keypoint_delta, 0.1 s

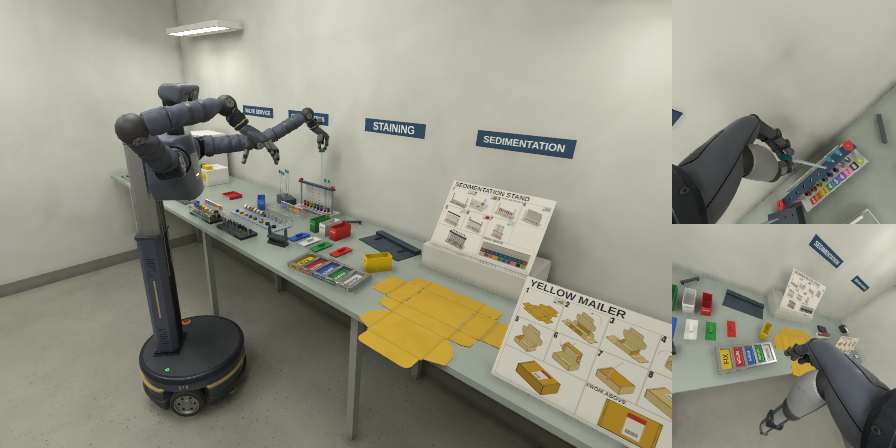R -276 281 1374, 0 100 0, 99 0 14, 96, tips 15 -12 123, 21 106 124, 4 106 125, -13 107 122, -28 104 102. L -73 373 2177, -6 100 -1, -80 -6 -60, 5, tips 13 -36 126, 23 -54 125, 5 -57 126, -10 -41 60, -21 -40 54. Base. Camera 777, 1 36 93, 100 -2 0

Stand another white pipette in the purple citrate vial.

R500500500t500500500 L500504502505501503497500497t501497499i499503499m500501500r500500500l500500500 B500500500
